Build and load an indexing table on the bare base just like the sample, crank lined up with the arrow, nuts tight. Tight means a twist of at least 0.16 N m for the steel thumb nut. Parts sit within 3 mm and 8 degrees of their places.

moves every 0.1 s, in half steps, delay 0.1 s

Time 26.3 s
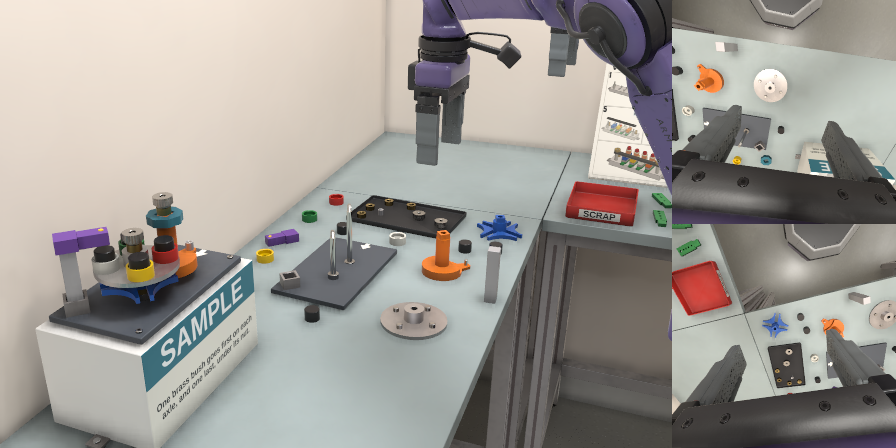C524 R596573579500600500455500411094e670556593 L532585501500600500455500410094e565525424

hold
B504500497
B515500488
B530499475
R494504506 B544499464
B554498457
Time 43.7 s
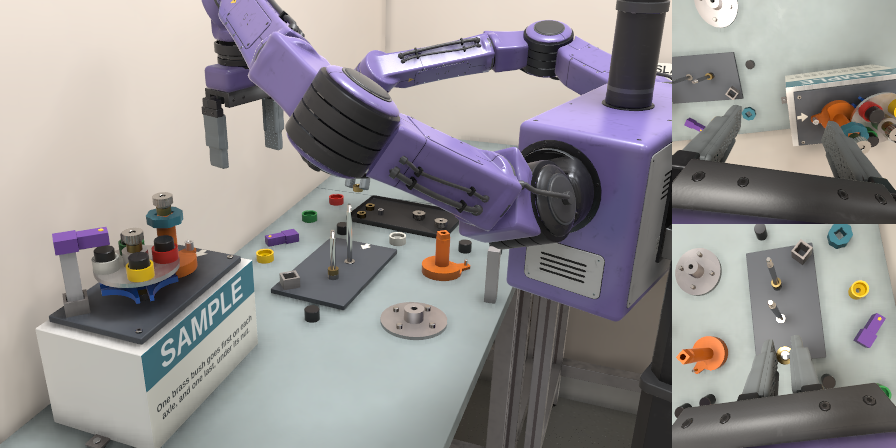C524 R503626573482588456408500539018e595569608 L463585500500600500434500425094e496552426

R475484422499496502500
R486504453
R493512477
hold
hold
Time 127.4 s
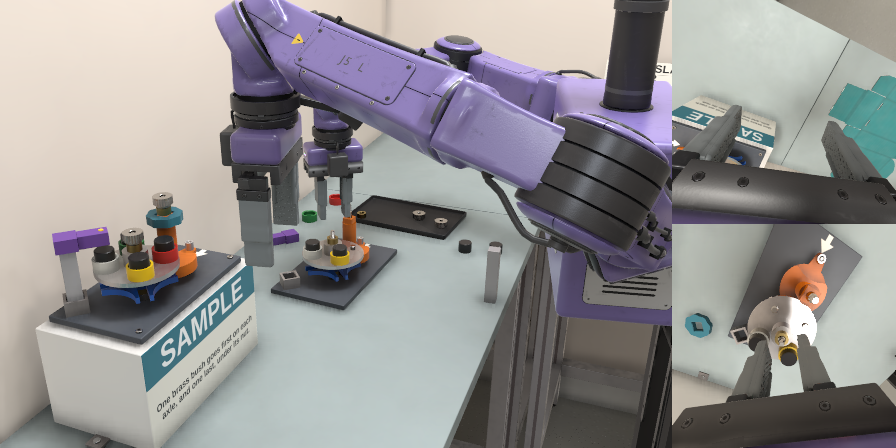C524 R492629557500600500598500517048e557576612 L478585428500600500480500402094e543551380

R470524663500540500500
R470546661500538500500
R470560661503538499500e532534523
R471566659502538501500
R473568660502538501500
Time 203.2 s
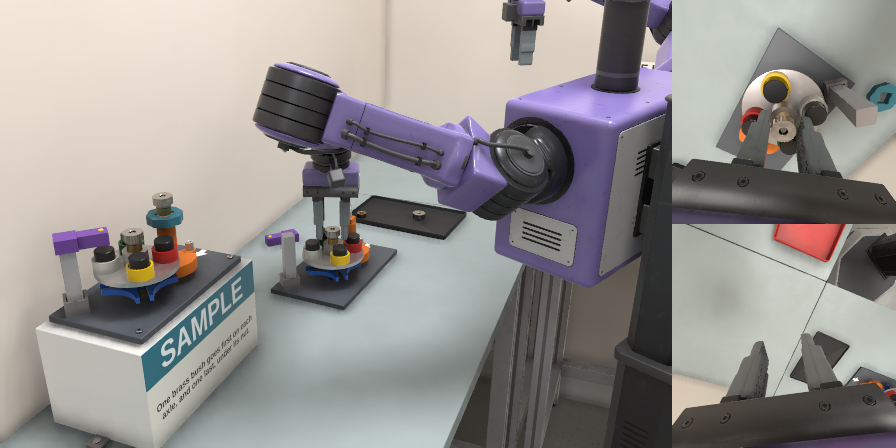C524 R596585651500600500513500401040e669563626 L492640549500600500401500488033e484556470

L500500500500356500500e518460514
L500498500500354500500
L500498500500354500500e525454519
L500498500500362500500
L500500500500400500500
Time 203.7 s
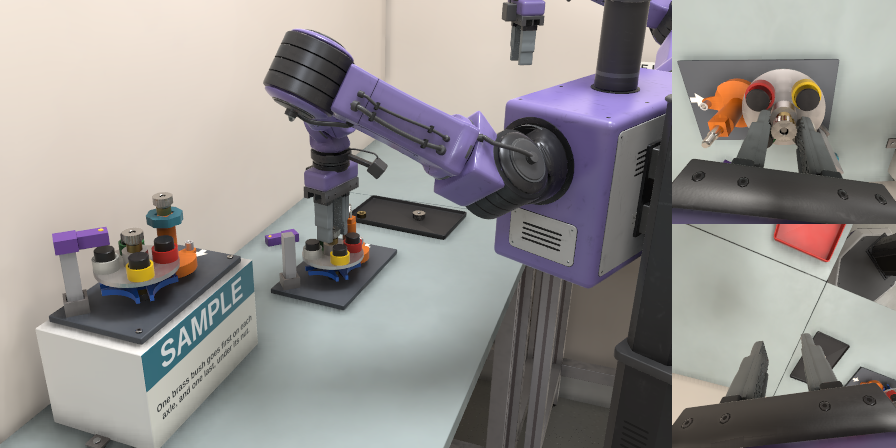C524 R596585651500600500513500401040e669563626 L493640549500600500456500410033e489547474

L498500499500442500483
hold
hold
hold
L500500500
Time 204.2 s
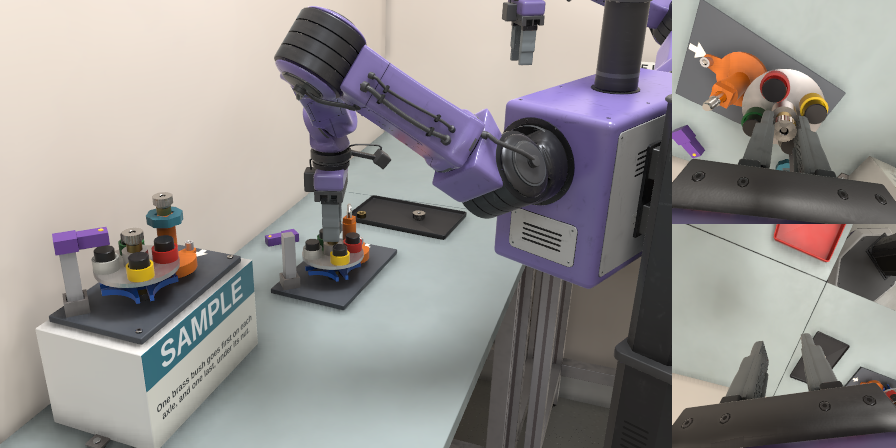C524 R596585651500600500513500401040e669563626 L493640549500600500489500401026e490544475

hold
hold
L500500500500544500500e487520489
L500500500500588500500
L500500500501622498500e472548476
L500500500500634500500
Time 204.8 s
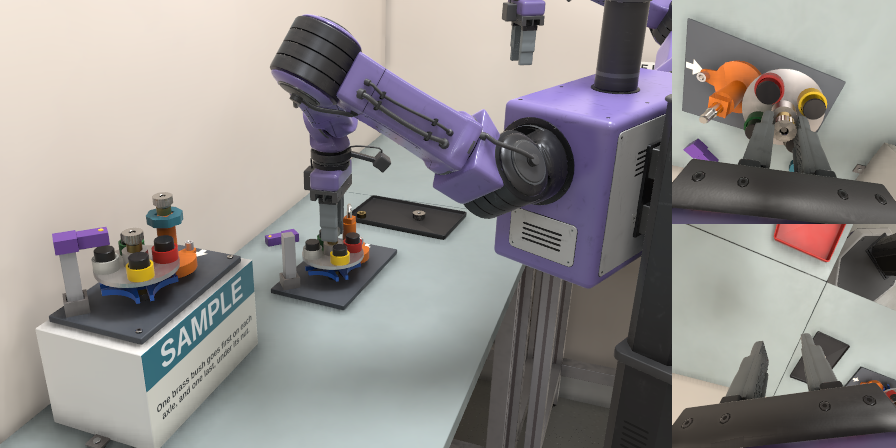C524 R596585651500600500513500401040e669563626 L493640549500600500455500411026e488548473

L500500500500638500500e473550479
L500500500500640500500
L500500500501640498500
L500500500501640498500e482542484
L500500500500640500500
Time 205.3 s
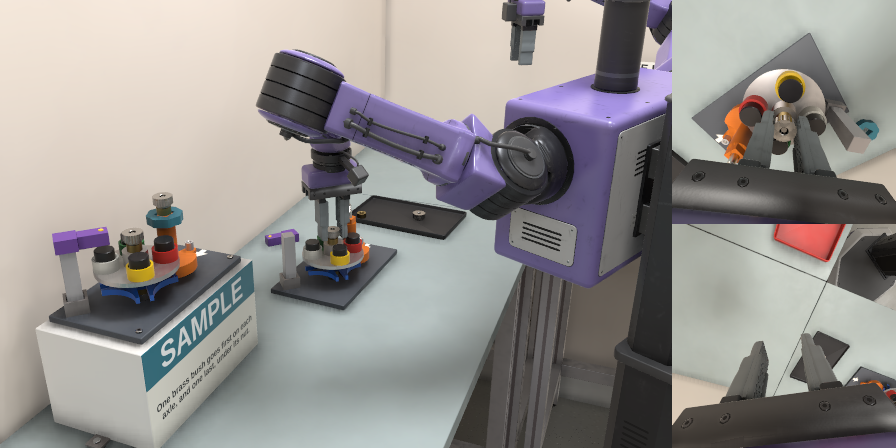C524 R596585651500600500513500401040e669563626 L493640549500600500401500485026e484557470

L498500499500640500500
L498500499500640500500e489536490
L498500499500640500500
L498500499500640500500
L498500499500642500500e490532491
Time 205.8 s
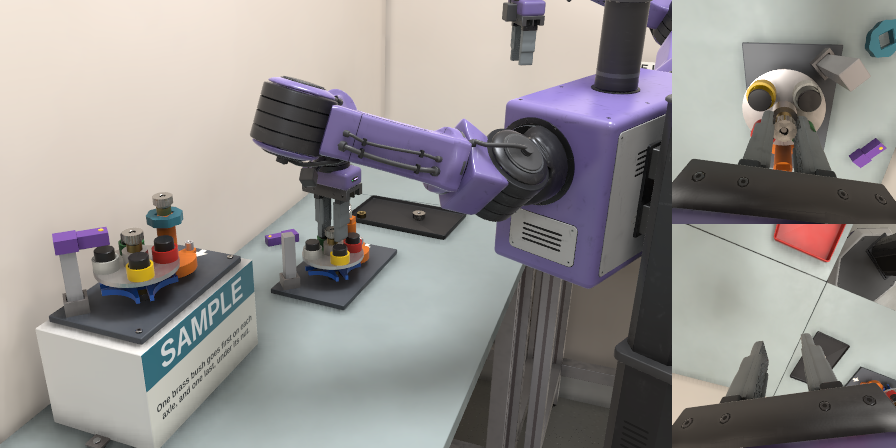C524 R596585651500600500513500401040e669563626 L493640549500600500432500573026e481564468

L498500499500642500500
L498500499500640500500
L498500499500640500500
L498500499500640500500e494526498
L498500499500642500500
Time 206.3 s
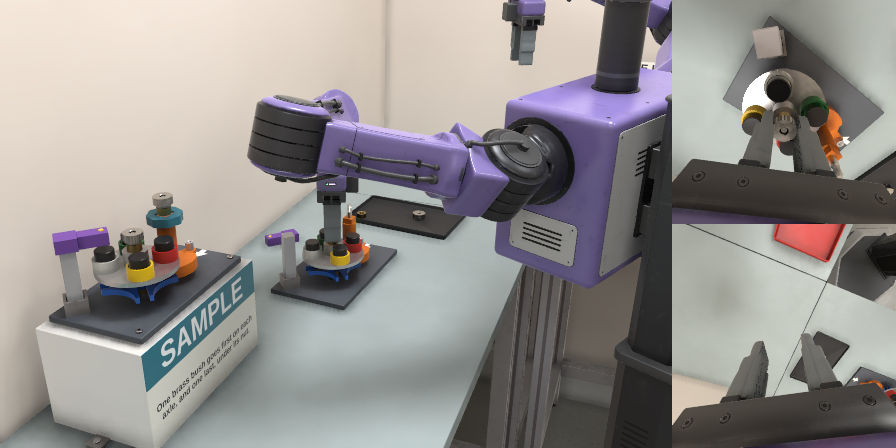C524 R596585651500600500513500401040e669563626 L493640548500600500521500598026e480569467

L500500500500478500500
hold
hold
hold
hold
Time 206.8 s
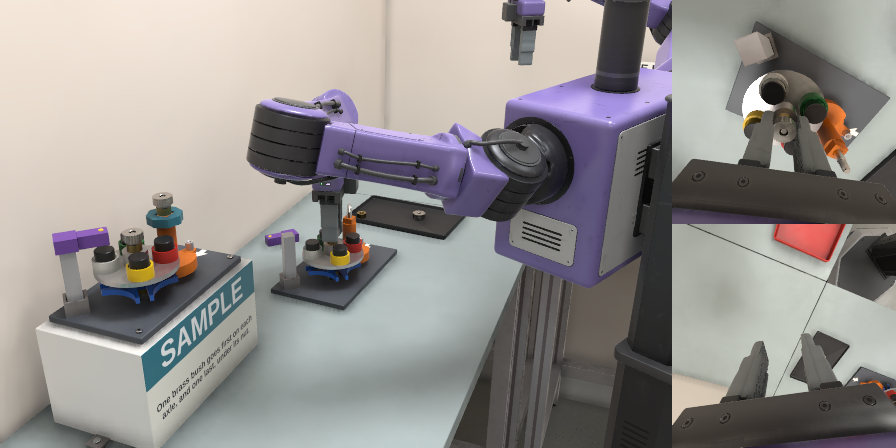C524 R596585651500600500513500401040e669563626 L492640549500600500514500599026e480568467

L503500499500510500500
L503500499500530500500
L503500499500544500500
L503500499500550500500
L503500499500552500500
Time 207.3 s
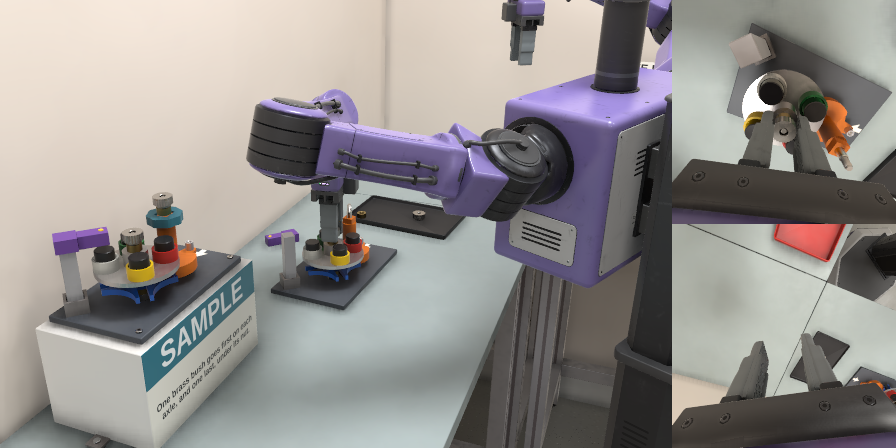C524 R596585651500600500513500401040e669563626 L493640549500600500530500595026e480569467

L500500500500548500500
L500500500500536500500
hold
hold
hold
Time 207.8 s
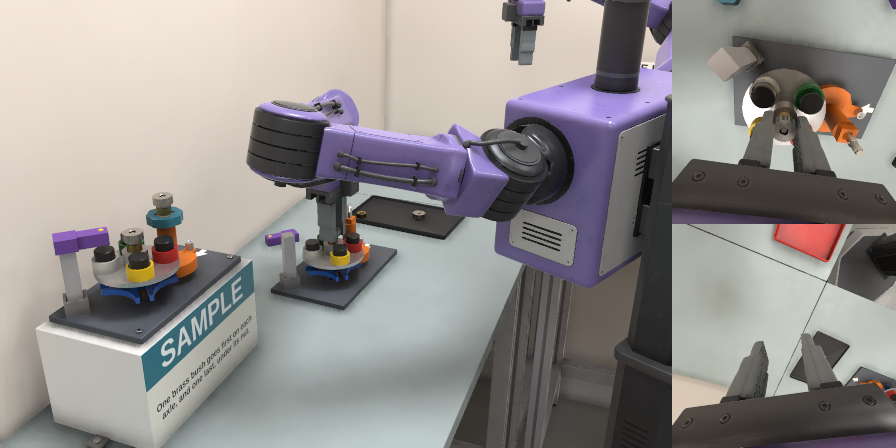C524 R596585651500600500513500401040e669563626 L493640548500600500550500587025e480570467

hold
hold
L500500500500502500510
hold
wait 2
L500490500
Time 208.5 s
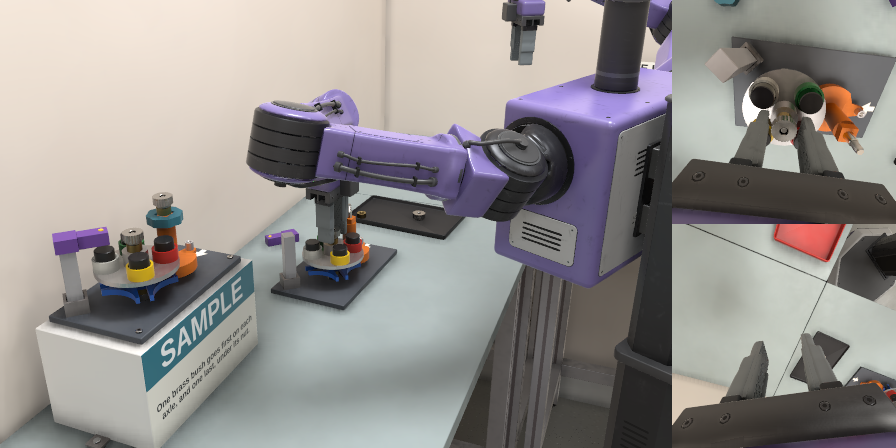C524 R596585651500600500513500401040e669563626 L493640548500600500551500586035e480570467

L498472499500498500500
L490454499500490500500
L478446497500474500500
L459454495500452500500e506492489
L441472495500432500500
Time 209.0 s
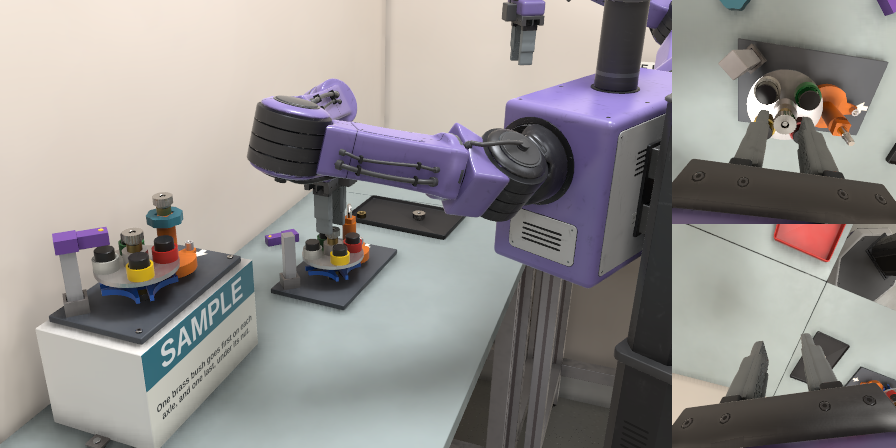C524 R596585651500600500513500401040e669563626 L491633548500600500544500590035e481567465

L427490493500416500525
L418498492500406500500
L416502492500402500500
L414502493500400500500
L414502493500400500500e501494503
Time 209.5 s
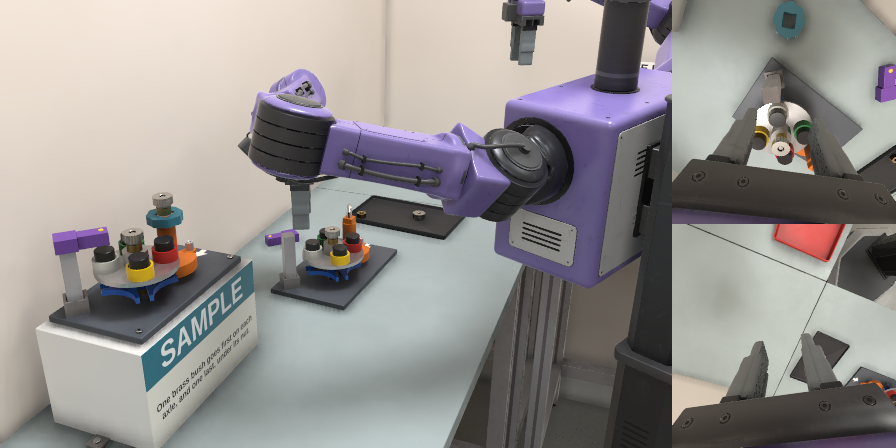C524 R596585651500600500513500401040e669563626 L476631547500600500486500599060e482566464

L414504493500398500500e500496506
L415504491500400500500e499496510
L415502491500400500500e499492515
L421508491499408502500e499492516
L430518494499418502500e496498518
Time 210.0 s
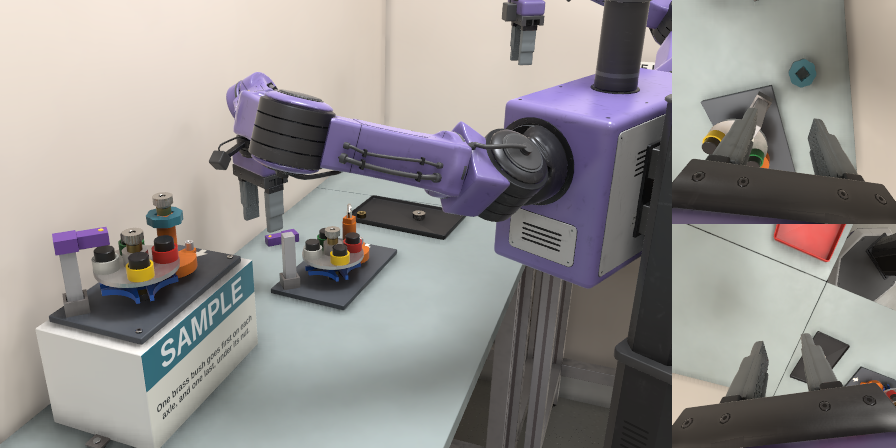C524 R596585651500600500513500401040e669563626 L459632545501600500426500567060e481565465

L447540495499438502500
L467564498500460500500
L482584496500480500500
L494594500
L498590499
